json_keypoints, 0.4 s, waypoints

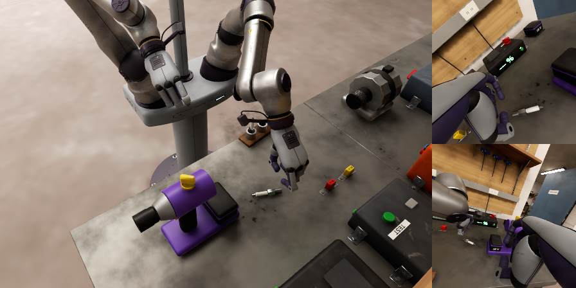R 408 -218 1081, 40 20 -89, 87 -39 31, 8, tips 17 30 113, 25 71 114, 5 36 99, -11 30 88. L 656 -85 946, 0 0 -100, -99 11 0, 7, tips 17 -30 113, 25 -72 114, 6 -36 99, -11 -30 89. Camera 953 -498 1630, -54 37 -75, 56 83 1
{"right": {"points": [359.5, -242.3, 1188.4, 395.8, -213.0, 1077.0, 419.8, -223.6, 1085.4], "thumb": [17.1, 29.9, 112.6], "index": [25.0, 71.4, 114.0], "middle": [5.5, 36.4, 98.5], "ring": [-10.9, 30.4, 87.9]}, "left": {"points": [655.9, -85.5, 1066.1, 642.2, -83.5, 946.1, 669.2, -86.5, 946.1], "thumb": [17.4, -30.5, 113.3], "index": [25.0, -72.0, 114.3], "middle": [5.5, -36.4, 99.0], "ring": [-10.8, -30.2, 88.6]}}

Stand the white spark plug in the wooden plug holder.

{"right": {"points": [359.5, -242.5, 1188.3, 395.8, -213.2, 1076.9, 419.8, -223.8, 1085.4], "thumb": [17.2, 30.0, 112.5], "index": [25.3, 71.5, 114.0], "middle": [5.5, 36.7, 98.0]}, "left": {"points": [640.4, -129.7, 1018.1, 626.9, -127.0, 898.1, 653.5, -130.7, 898.1], "thumb": [17.3, -30.4, 113.3], "index": [24.9, -71.7, 114.7], "ring": [-10.9, -30.0, 88.3]}}
